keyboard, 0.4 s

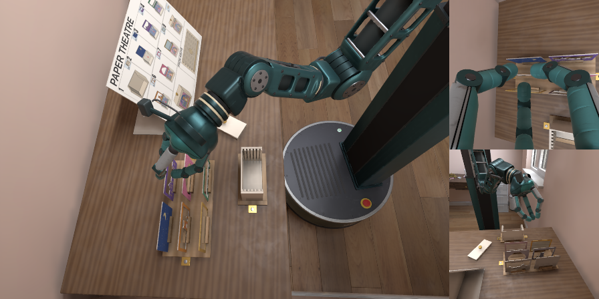R -167 511 188, -59 74 -31, 41 61 68, 19, tips 0 -18 153, 16 9 152, -15 9 152. Base. Camera 788, -9 91 40, 99 10 0

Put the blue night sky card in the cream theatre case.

> f37
